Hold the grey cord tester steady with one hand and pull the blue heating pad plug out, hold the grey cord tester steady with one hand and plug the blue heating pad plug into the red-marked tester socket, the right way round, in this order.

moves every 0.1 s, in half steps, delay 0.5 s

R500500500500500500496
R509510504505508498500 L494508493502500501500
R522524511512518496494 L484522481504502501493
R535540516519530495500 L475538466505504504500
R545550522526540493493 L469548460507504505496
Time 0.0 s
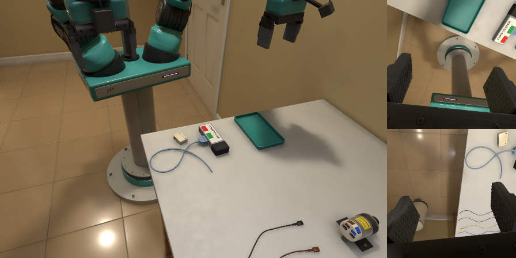C540 R457553368500600500584500554094 L560558415500600500416500446094

R551558524530544490500 L466554456509504504500
R551558524530546490494 L464556456509504504496
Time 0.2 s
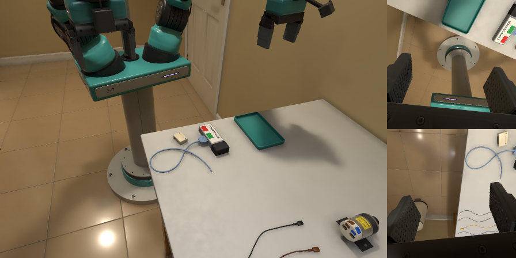C540 R457553368500600500585499553090 L560558415500600500416500446094

R551556522530546490500 L463556457509504506500
R553558523532546491494 L463558457509504506496
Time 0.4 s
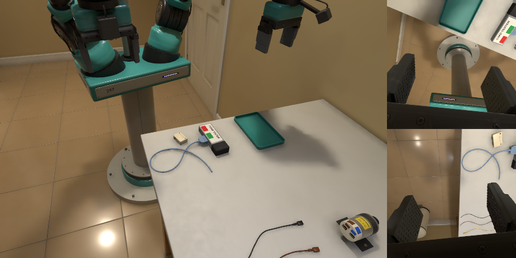C540 R462558370503600508591493542084 L557563411498600503415500447087

R553556523530546490500 L462558459507506505500
R553558523530546490494 L462560459507506505496
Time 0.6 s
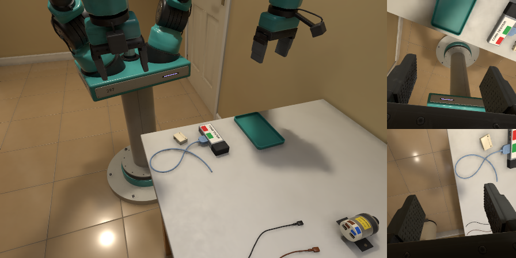C540 R466563372507598516595488529077 L554567407497600505415500448083

R553558523532548489500 L462560461509504506500
R552558521532548489494 L463562462509504506495
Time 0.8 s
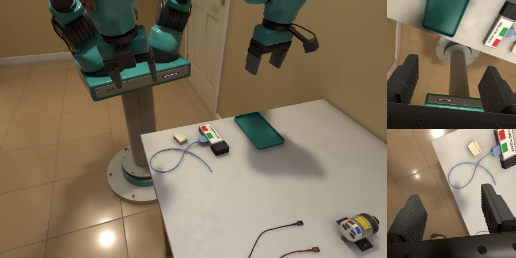C540 R471569375514596525598483510071 L550573402496600509414501449079

R552558521530546490500 L465562464509504504500
R552558521530546490493 L463564468509504504497
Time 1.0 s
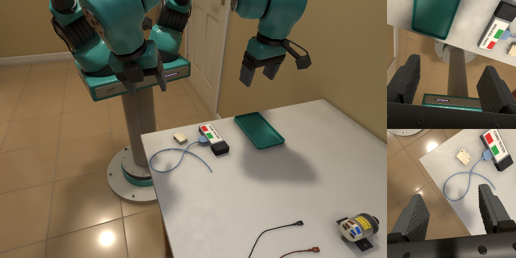C540 R477575377522592533598480491065 L546579398494599512413501451075

R550556520530546490500 L465562473507504505500
R549556517530546490495 L470558477507504505500
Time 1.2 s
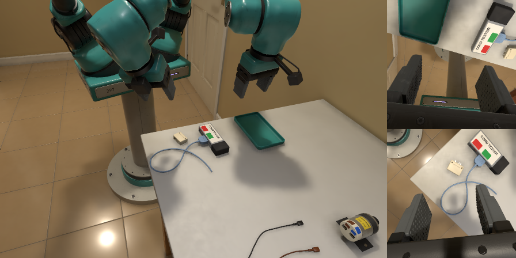C540 R485583380534585540592479467059 L541588392492598516412500453071

R547556517530544490500 L476550484505504504500
R542550514525540491500 L481540488504502501500
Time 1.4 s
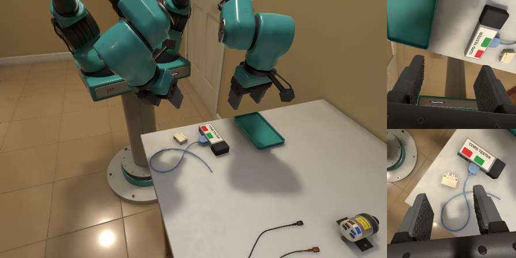C540 R489588382542581542586480453053 L538593389491598519411500454066

R533542513520534493500 L488524493502502501500
R526534510517528494500 L494510498502502501497
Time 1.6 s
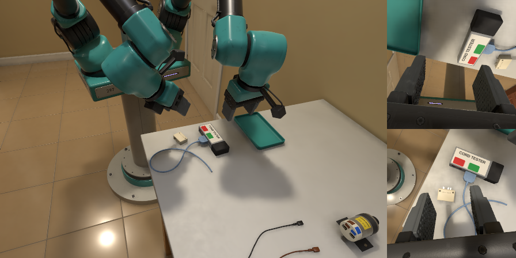C540 R495594384552574543576483437046 L534600386490597522410501456063

R517520507510518496500
R506508502503506499497
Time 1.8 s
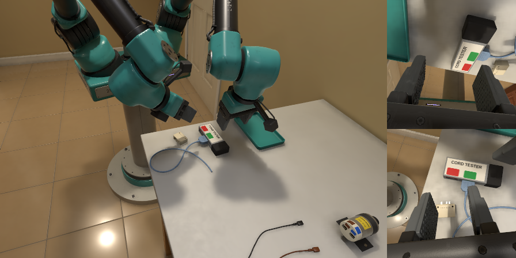C540 R500601386561568541563489423041 L531606383488596525410500457063

R500500500500500500500
hold
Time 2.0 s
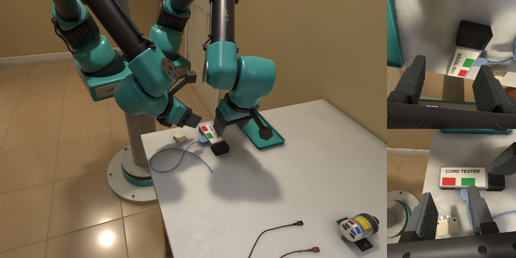C540 R505606388569562538551495414041 L529610382488596526409500458063

hold
hold
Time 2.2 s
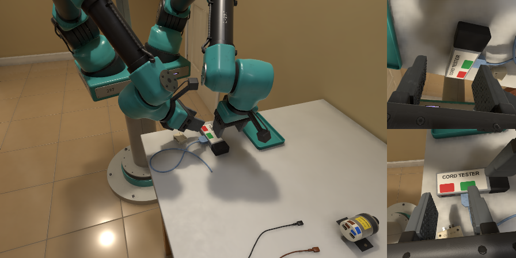C540 R508609389574558534542500409041 L528611382488596527409500458060

R511514487501500498500 L490516481
R523528475501502496500 L481532467
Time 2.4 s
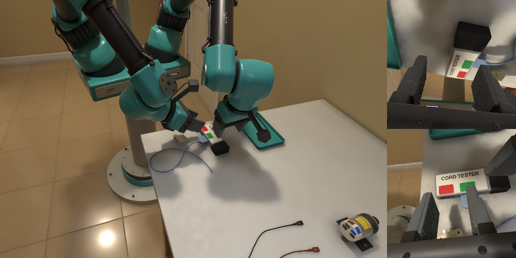C540 R508609389574558534542500409038 L528610382488596527409500458060

R524542477 L482548469500502500500
R520544488501502498500 L488552482
R512538496 L495546491
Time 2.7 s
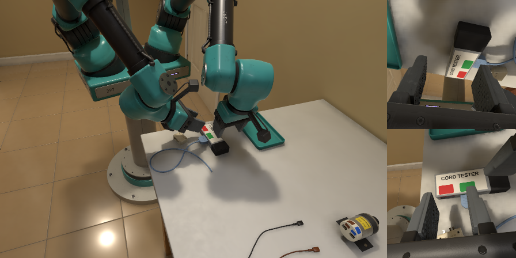C540 R508609389574558534542500409038 L528610382488596527409500458060

R506524500 L499528497
R504514501 L500516500
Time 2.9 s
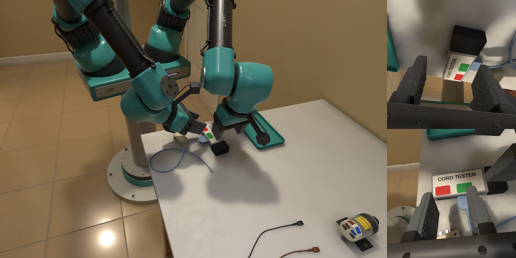C540 R510613386575557534541500409038 L526614378488596527409500458060

R502508501 L500510500
hold
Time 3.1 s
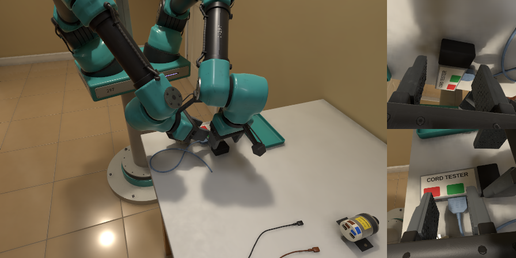C540 R512616385575557534541500409038 L525618377488596527409500459060

hold
R500500500500500500462 L500500500500500500460
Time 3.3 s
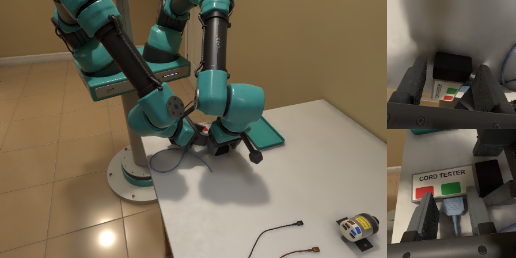C540 R513620385575556534541500409038 L525623376488596527409500459060

L500500500500500500460
L500500500500500500460
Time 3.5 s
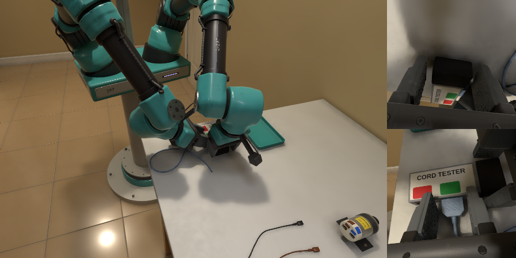C540 R514621385575556534541500409038 L525624376488596527409500459060

L500500500500500500460
L500500500500500500490
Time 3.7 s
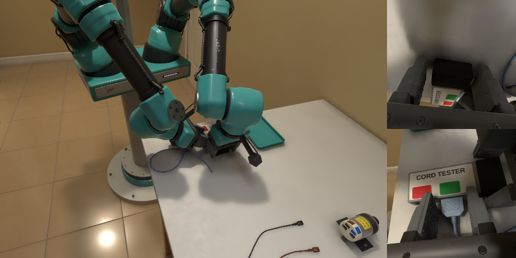C540 R514621385575556533541500409038 L525624376488596527409500459060

L500500500500500500490
L500500500500500500490
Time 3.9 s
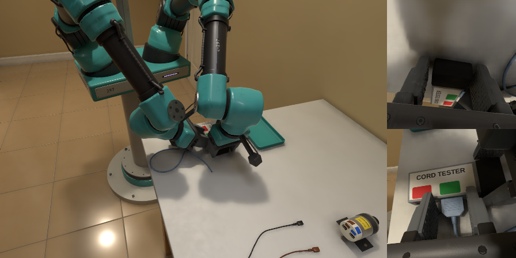C540 R514621385575556534541500409033 L525624376488596527409500459050

hold
hold
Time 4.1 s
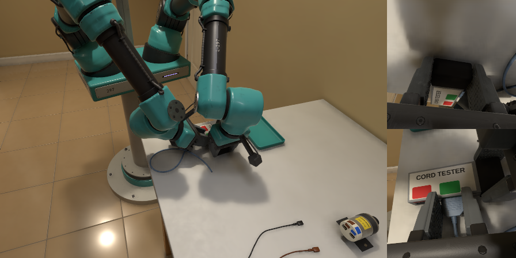C540 R514621385575556534541500409027 L525624376488596527409500459045

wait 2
R496500499 L502500501500502500500
R493500497 L504500501500504500500
R487500495
R483500493
R480500490
R480500490 L506500502500504500500
R482498491 L504500501502502501500
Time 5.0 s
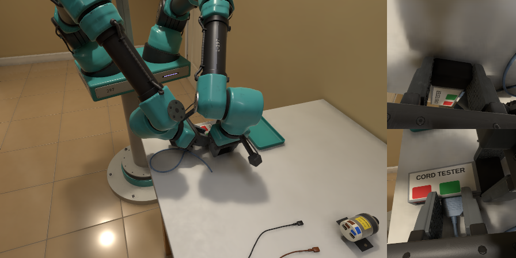C540 R513621385576556534540500409027 L525624376488596527409500459045

R490496498
R491496512
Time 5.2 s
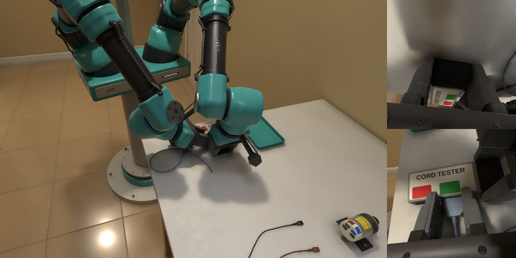C540 R513621385576556534541500409027 L525624376488596526409500459045

R489494523
R487496532
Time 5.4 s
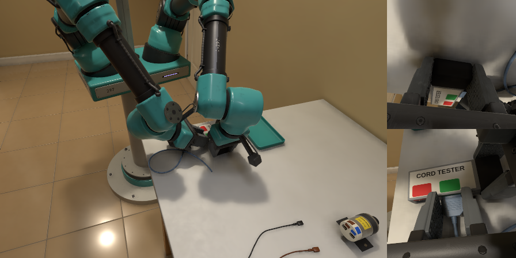C540 R512621384576556534541500409027 L525624376487596526409500458045

R486502535
R492506527
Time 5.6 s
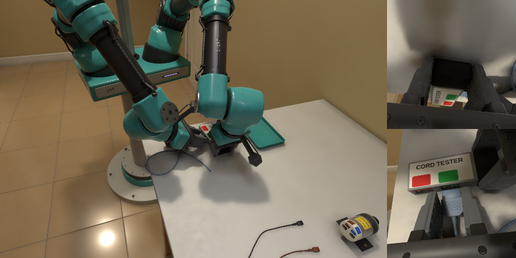C540 R510621383576556533541500409027 L525624376487595527409500459045

R496508516
R499506508
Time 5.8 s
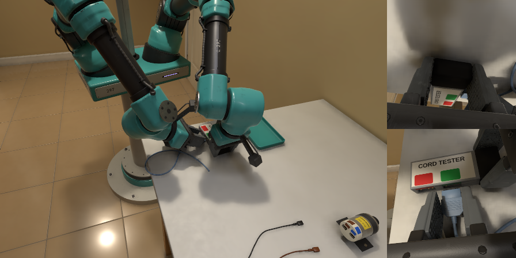C540 R509620385575556533541500409027 L525624376487595527409500459045

hold
hold
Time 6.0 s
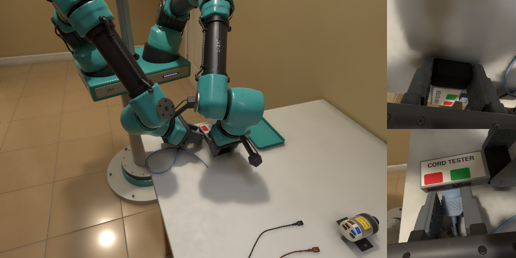C540 R508620388575557533540500409027 L525624376487595527409500459045

R502498501
R505498504500502500500
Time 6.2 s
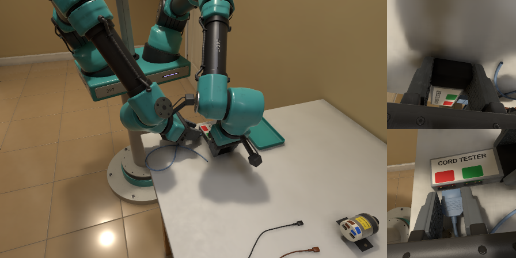C540 R506621391576556533540500409027 L525624376487595527409500459045

R507498505
R507500503
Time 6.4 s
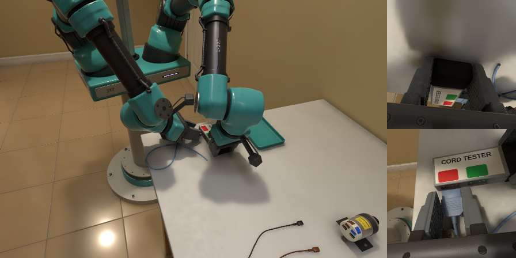C540 R506621392575556533541500409027 L525624376487595527409500459045

R507500503 L498500499500498500500
R509500504 L498500499500496500500
R510500506 L496500499500494500500
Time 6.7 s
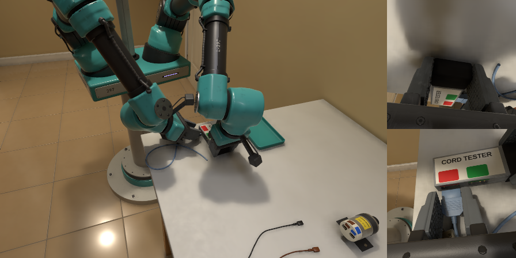C540 R506621392575556534541500409027 L525624376487595527409500459045

R512500507 L494500498500492500500
R512500507 L493500495
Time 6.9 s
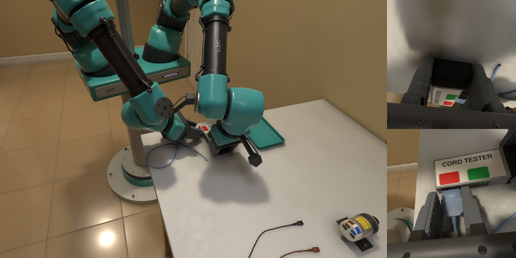C540 R507621392576557533540500408027 L525624376487595527409500459045

R514500508 L491500494499490502500
R516500508 L489500496499486502500
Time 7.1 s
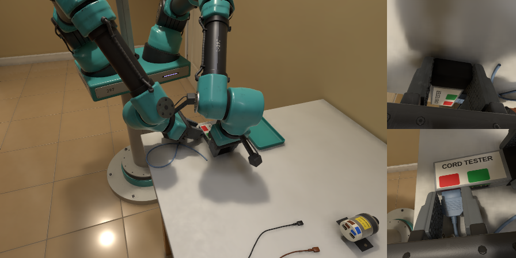C540 R508621393576557533540500408027 L525624376488595527409500459045

R516500508 L489500496
R514500508 L490500494499486502500
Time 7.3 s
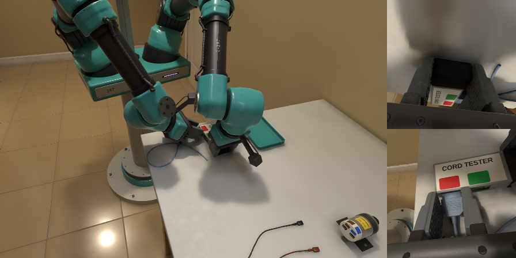C540 R509621393576557533539500408027 L525624376488596527409500459045

hold
R512500507
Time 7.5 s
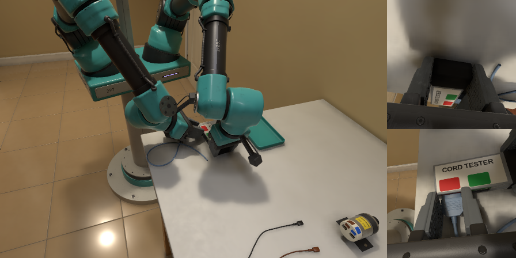C540 R509621393575557532539500408027 L525624376488595527409501459045

hold
hold
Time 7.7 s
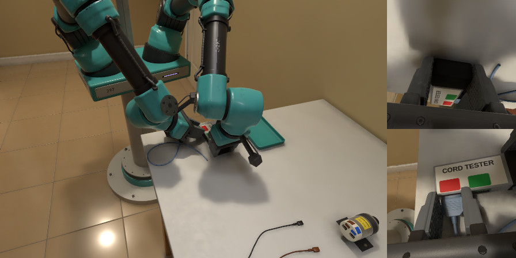C540 R510621393575557532539500408027 L525624376488595527409501458045

R507500505 L493500497499492502500
R501500503 L496500499499498502500
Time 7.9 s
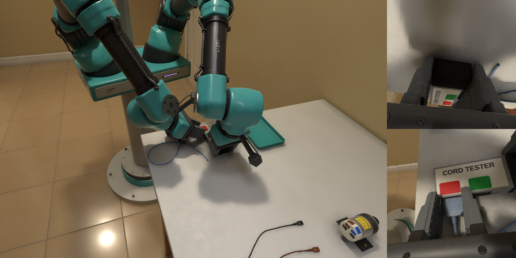C540 R510621394575557532540500408027 L525624376488595528409501458045

R499500502 L500500500497500501500
R498500499 L502500501497502501500
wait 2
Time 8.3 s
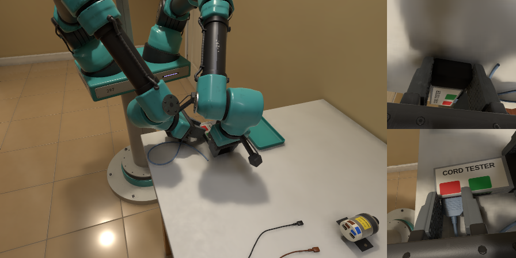C540 R510621394575557532540500408027 L525624376488595528409501458045

hold
R498498499500500500512 L503500499500500500515
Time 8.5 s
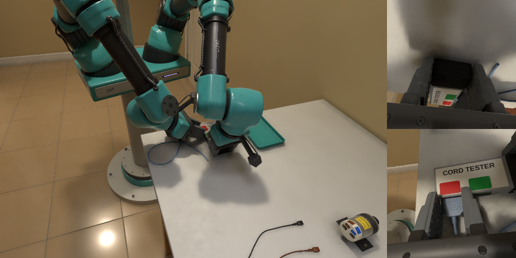C540 R510621394576557532539500408027 L525624376488595528409500459045

hold
R500500500 L500500500
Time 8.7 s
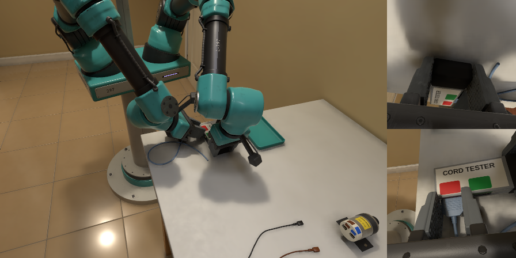C540 R510621394576556533540500408027 L525624376487596527409500459045

hold
R498494499 L500494500
R491482496 L501480496
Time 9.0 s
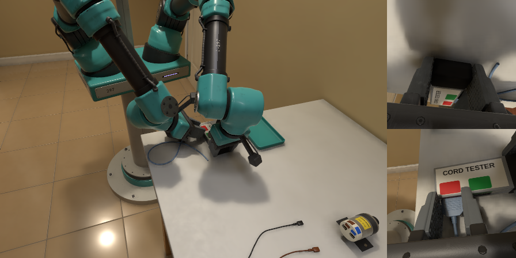C540 R510621394576556533540500408027 L525624376487596527409499459045

R483466493 L503462493
R474448490 L508444490
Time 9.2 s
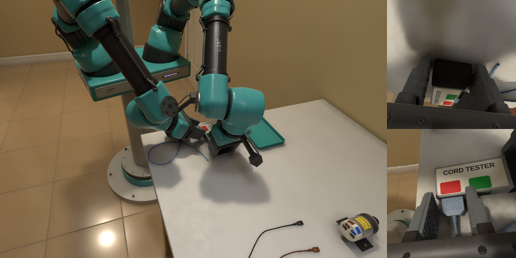C540 R510621394576556533540500408039 L525624376487596527409499459057

R467436487 L516434491
R465436484 L526434495
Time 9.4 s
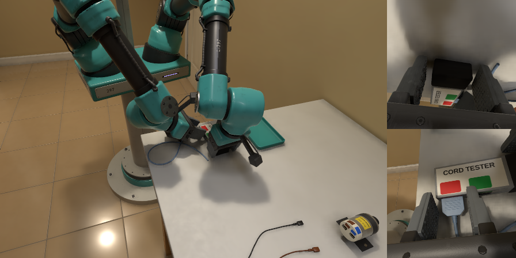C540 R510621394576556533540500408039 L525624376487596527409499459060

R473446487 L530448499
R481464493 L525464501
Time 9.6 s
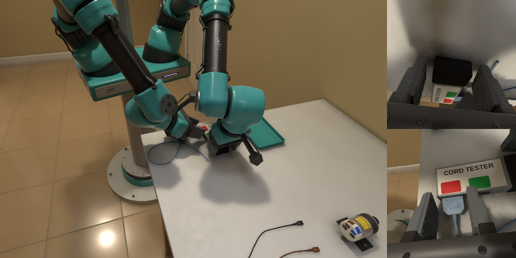C540 R509619393576556533540500408039 L525622376487596527409499459060

R489480496 L516480502
hold
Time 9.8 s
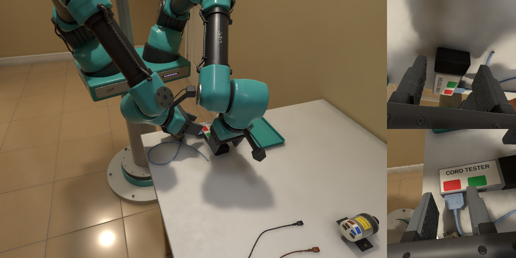C540 R505612392576556533540500408039 L527615374488596527409499459060

L502498501
R500500500
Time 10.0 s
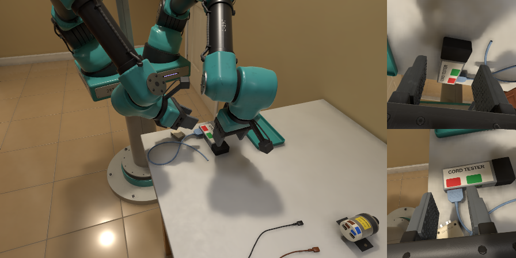C540 R502607390576556533540500408039 L529609374487596527409499459060

hold
hold
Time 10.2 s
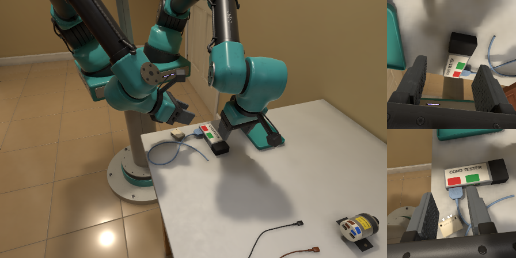C540 R500602390576556533540500408039 L532605374487596527409499459060

hold
hold
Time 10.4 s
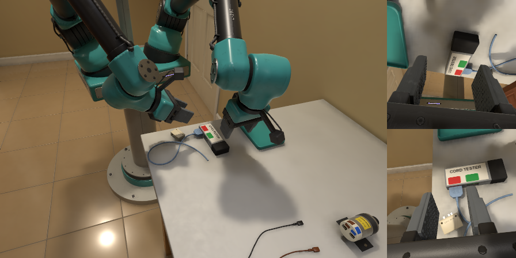C540 R499601389576556533540500408039 L533604374487596527409499459060

hold
hold
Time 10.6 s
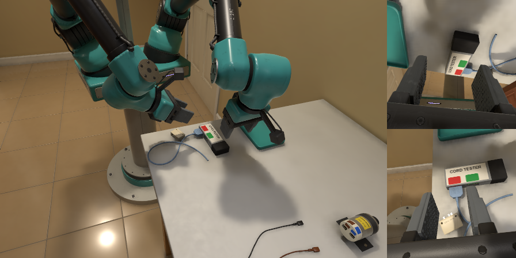C540 R499601389576556533540500408039 L533604374487596527409499459060

hold
hold
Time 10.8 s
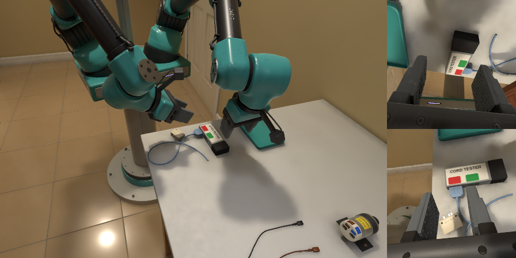C540 R499601389576556533540500408039 L533604374487596527409499459060

hold
hold
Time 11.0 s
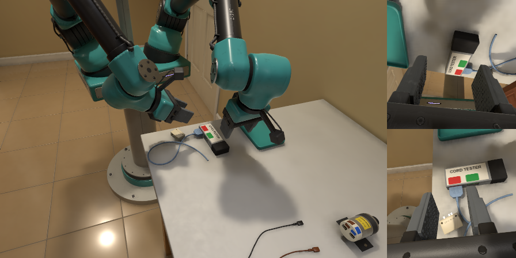C540 R499601389576556533540500408039 L533604374487596527409499459060

hold
hold
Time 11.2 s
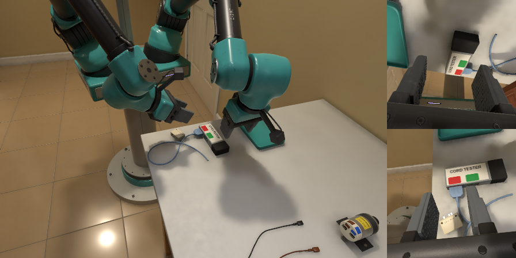C540 R499601389576556533540500408039 L533604374487596527409499459060

done
